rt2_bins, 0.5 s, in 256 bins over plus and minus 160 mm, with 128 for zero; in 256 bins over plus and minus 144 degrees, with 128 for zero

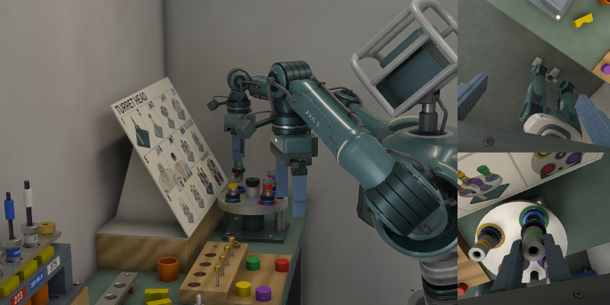R 501 -425 1189, 1 1 -100, -15 -99 -1, 25. L 280 320 1293, -1 0 -100, 34 -94 0, 110. Base. Camera 152 1551 1670, 18 -96 -23, -98 -18 -1

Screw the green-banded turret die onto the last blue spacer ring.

0 128 128 122 128 128 128 219 128 128 128 128 128 128 0 128 128 128
